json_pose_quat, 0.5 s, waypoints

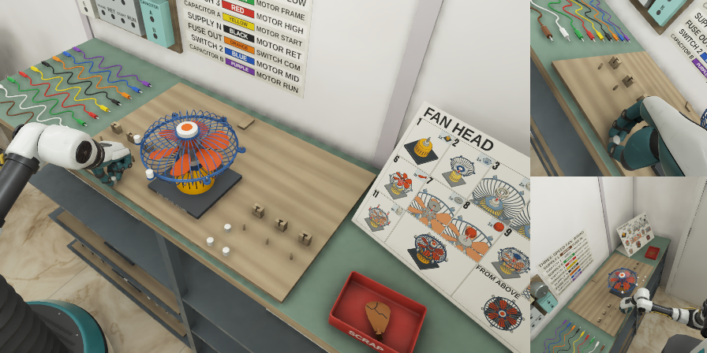R 404 -282 28, 0 0 -100, 97 26 0, 6, tips 15 36 124, 23 56 125, 7 58 125, -10 40 62, -21 39 55. Base. Camera -34 -890 731, 62 29 -72, 44 -90 1
{"arm": {"position": [0.404, -0.282, 0.028], "rotation": [0.001, -0.610, -0.793, -0.002], "gripper": 0.006, "thumb": [0.015, 0.036, 0.124], "index": [0.023, 0.056, 0.125], "middle": [0.007, 0.058, 0.125], "ring": [-0.010, 0.040, 0.062], "little": [-0.021, 0.039, 0.055]}, "base": [0.000, 0.000, 0.000]}

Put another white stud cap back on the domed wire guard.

{"arm": {"position": [0.422, -0.273, 0.068], "rotation": [0.001, -0.643, -0.766, -0.004], "gripper": 0.000, "thumb": [0.016, 0.042, 0.122], "index": [0.022, 0.052, 0.124], "middle": [0.006, 0.054, 0.123], "ring": [-0.010, 0.041, 0.057], "little": [-0.021, 0.041, 0.052]}, "base": [0.000, 0.000, 0.001]}
